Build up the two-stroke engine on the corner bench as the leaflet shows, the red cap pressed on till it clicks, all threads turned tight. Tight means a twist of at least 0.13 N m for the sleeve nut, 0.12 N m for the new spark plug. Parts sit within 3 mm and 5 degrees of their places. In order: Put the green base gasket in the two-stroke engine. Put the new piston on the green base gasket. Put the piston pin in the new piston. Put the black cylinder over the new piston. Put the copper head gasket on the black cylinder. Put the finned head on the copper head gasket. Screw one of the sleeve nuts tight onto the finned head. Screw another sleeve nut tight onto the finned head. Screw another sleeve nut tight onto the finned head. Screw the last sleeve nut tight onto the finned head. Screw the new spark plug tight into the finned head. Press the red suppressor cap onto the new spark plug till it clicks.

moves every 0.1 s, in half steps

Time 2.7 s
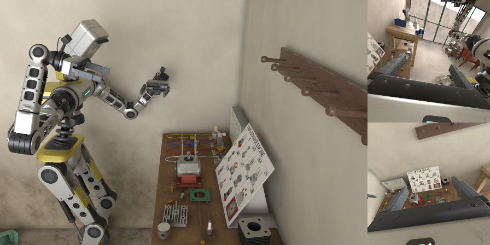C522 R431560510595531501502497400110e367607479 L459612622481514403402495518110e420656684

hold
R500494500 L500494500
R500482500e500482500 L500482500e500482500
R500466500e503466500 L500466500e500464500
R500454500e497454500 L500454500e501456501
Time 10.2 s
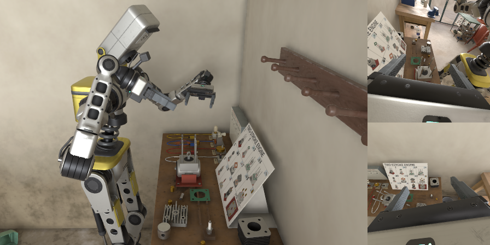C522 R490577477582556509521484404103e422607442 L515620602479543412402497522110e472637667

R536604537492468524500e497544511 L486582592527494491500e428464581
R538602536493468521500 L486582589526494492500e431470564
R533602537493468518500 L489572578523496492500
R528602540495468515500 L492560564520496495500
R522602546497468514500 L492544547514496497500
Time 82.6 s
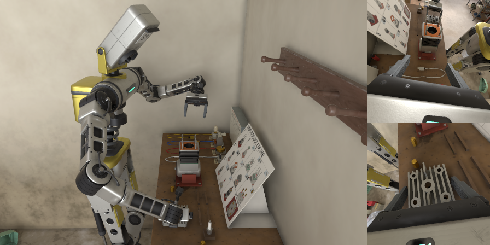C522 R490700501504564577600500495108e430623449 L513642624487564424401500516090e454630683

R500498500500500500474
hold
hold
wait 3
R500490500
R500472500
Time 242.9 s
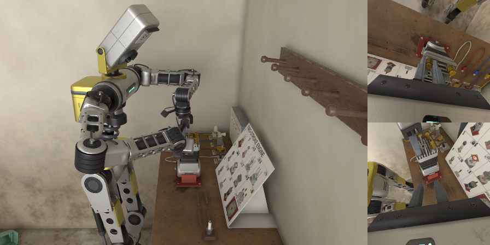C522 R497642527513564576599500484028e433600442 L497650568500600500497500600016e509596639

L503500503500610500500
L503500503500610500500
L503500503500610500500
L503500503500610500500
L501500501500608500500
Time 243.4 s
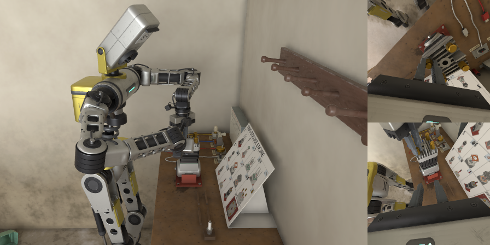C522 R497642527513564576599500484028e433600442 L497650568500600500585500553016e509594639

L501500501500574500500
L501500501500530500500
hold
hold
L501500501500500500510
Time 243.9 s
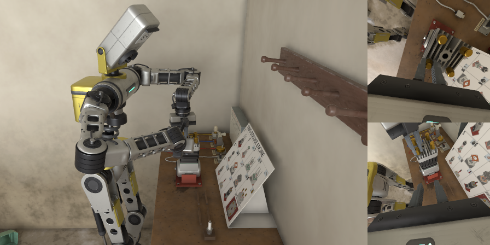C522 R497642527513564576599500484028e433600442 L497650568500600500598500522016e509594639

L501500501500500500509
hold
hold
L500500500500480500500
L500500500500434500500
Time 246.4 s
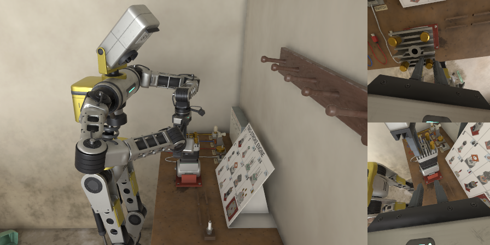C522 R497642527513564576599500484028e433600442 L497650568500600500469500405025e508603639

L500500500500496500475
hold
hold
hold
hold
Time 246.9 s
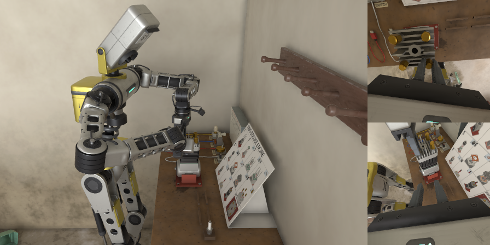C522 R497642527513564576599500484028e433600442 L497650568500600500470500405016e508603639

hold
L501500501500518500500
L501500501500560500500
L501500501500594500500e501486501
L501500501500608500500
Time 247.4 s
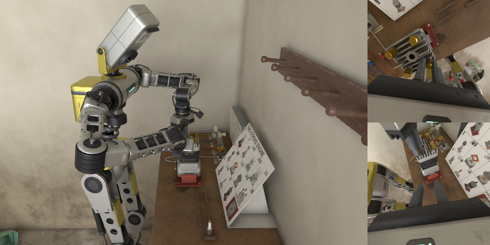C522 R497642527513564576599500484028e433600442 L497650568500600499428500431016e508602639

L500500503500612500500
L500500503500612500500
L503500503500610500500
L503500503500610500500
L503500503500610500500
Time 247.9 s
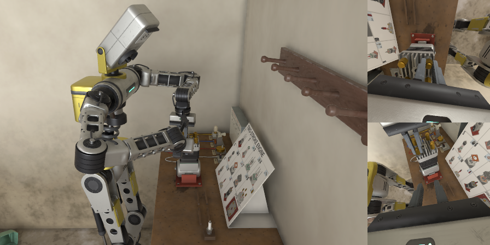C522 R497642527513564576599500484028e433600442 L497650568500600500404500528016e508599639

L503500503500610500500
L503500503500612500500
L503500503500612500500
L503500503500610500500
L503500503500610500500
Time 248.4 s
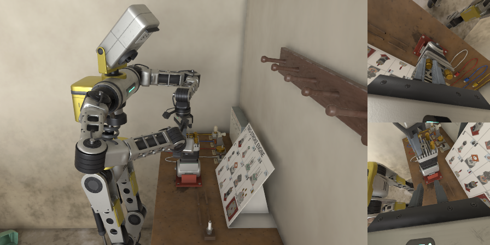C522 R497642527513564576599500484028e433600442 L497650568499600500476500597016e508597639

L503500503500610500500
L503500503500610500500e501486501
L503500503500612500500
L504500501500612500500
L504500501500610500500
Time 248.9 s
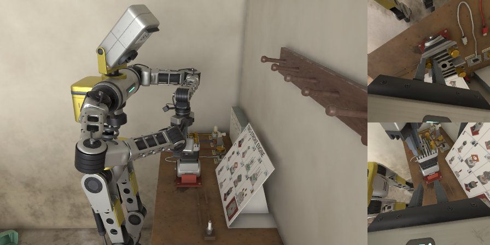C522 R497642527513564576599500484028e433600442 L497650568499600500572500569016e509595639

L504500501500610500500
L503500500500594500500
L503500500499552499500
hold
hold
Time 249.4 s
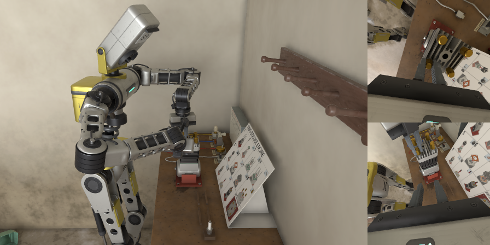C522 R497642527513564576599500484028e433600442 L497650568500600500598500522016e509594639

L503500500500500500510
L503500500500500500509
L500500500500496500500
L500500500499458499500
L500500500499412499500
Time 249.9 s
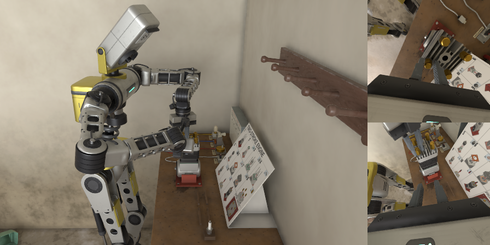C522 R497642527513564576599500484028e433600442 L497650568500600500590500543025e509594639

L500500500500388500500
L499500501501384501500
L500500500500382500500e500502500
L500500500500382500500
L500500500500382500500
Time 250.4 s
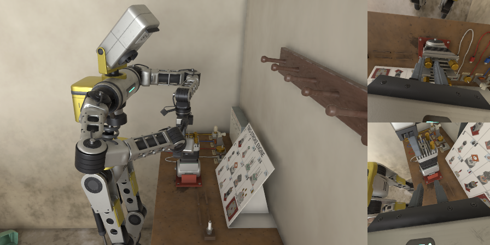C522 R497642527513564576599500484028e433600442 L497650568500600500501500600025e509595639

L500502500500382500500
L500500500500382500500
L500500500500382500500
L500500500500382500500
L500500500499382499500
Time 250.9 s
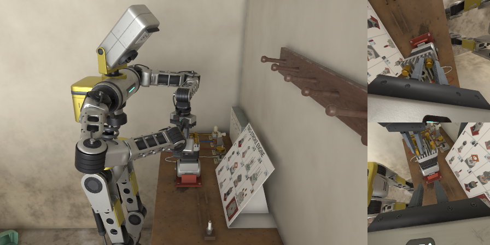C522 R497642527513564576599500484028e433600442 L497650568499600500410500545025e508598640

L500500500499382499500
L499500499500382500500
L499500499500382500500
L500500500500382500500e500500500
L500500500500382500500
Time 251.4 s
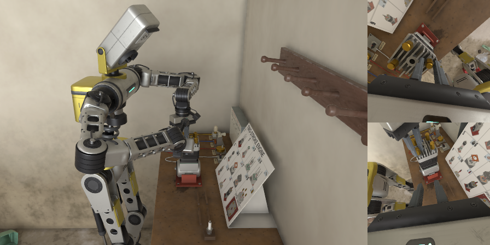C522 R497642527513564576599500484028e433600442 L497650568500600500421500439025e508600640

L500500500500384500500
L500500500500410500500
L500500500500442500500
L500500500500470500500
L500500500500490500475
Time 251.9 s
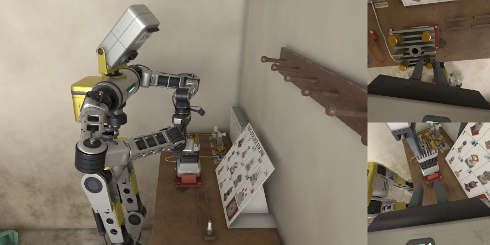C522 R497642527513564576599500484028e433600442 L497650568500600500471500404025e508602640

hold
hold
hold
L500500503500504500500
L500500503500540500500
L500500503500584500500
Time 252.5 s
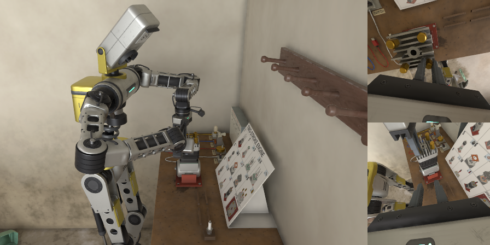C522 R497642527513564576599500484028e433600442 L497650568500600499451499413016e508602640

L500500503501608499500
L500500503501616499500
L500500503500618500500
L501500504500616500500
L501500504501616499500
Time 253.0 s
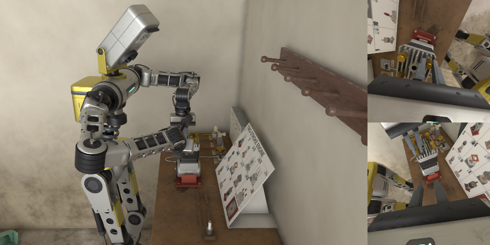C522 R497642527513564576599500484028e433600442 L497651568500600499400500501016e508599640

L501500504501616499500
L503500503500616500500
L503500503501616499500
L503500503501616499500
L503500503500616500500
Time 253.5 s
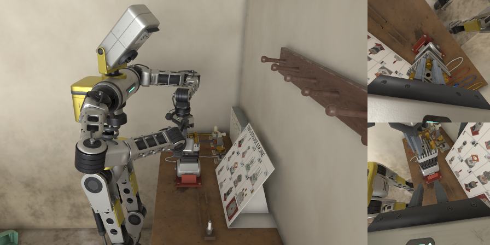C522 R497642527513564576599500484028e433600442 L497651568499600500455500589016e508597639

L503500503500616500500
L503500503501616499500
L503500503500616500500
L504500501500616500500
L504500501499616499500
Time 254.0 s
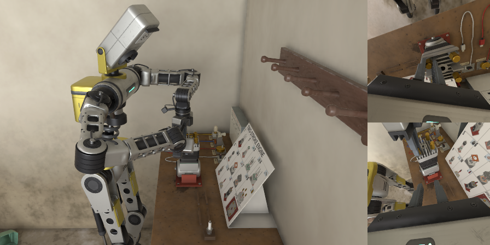C522 R497642527513564576599500484028e433600442 L497651568499600500558500582016e509596639

L504500501499614499500
L504500501501578499500e501490499
L501500501501534499500
hold
hold
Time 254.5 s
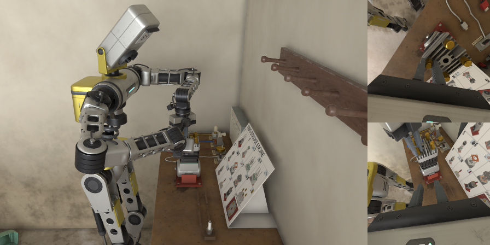C522 R497642527513564576599500484028e433600442 L497651568500600500587500548018e509594639

L501500501500502500510
hold
hold
hold
L500492500
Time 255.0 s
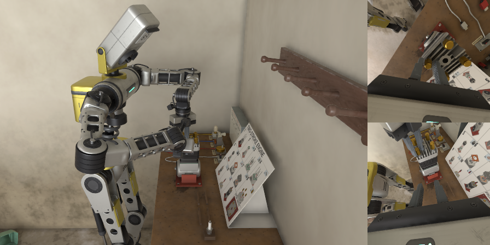C522 R497642527513564576599500484028e433600442 L497650568500600500588500548028e509594639

L500474500
L500462506500496500500
L500466520500482500500
L501476533500466500500
L501490541500458500500
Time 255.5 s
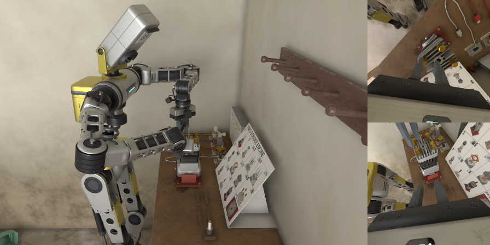C522 R497642527513564576599500484028e433600442 L497643573500600500578500563028e508590644

L499498545500456500500
L499500545500454500500
L499506540500460500500
L498520527500472500500
L500532514500484500500
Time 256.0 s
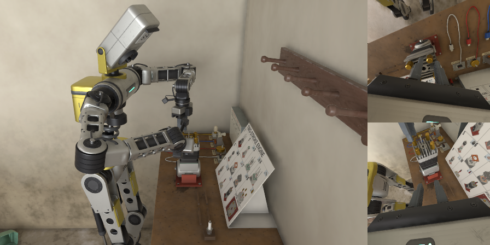C522 R497642527513564576599500484028e433600442 L497646583500600500552500585028e504592655

L500534506e497508506
L500528503500498500472e499504501
L500512500e500504500
L501504501
hold
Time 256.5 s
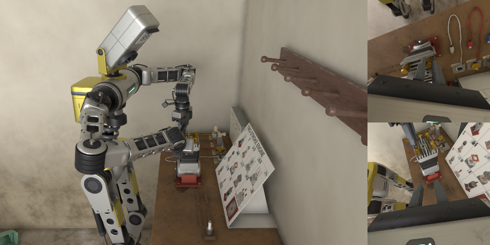C522 R497642527513564576599500484028e433600442 L497650584500600499550500586016e503593656

L501504501500508500500
L501504501500526500500
L501504501501542501500
L501504501503548500500
L501504501501542499500
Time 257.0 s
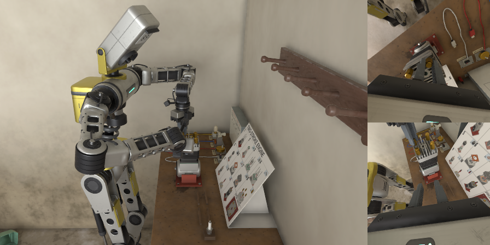C522 R497642527513564576599500484028e433600442 L497650583500600500572500569018e503593656

L501504501500524500500
L500504503500510500500
hold
hold
L500500500500500500500
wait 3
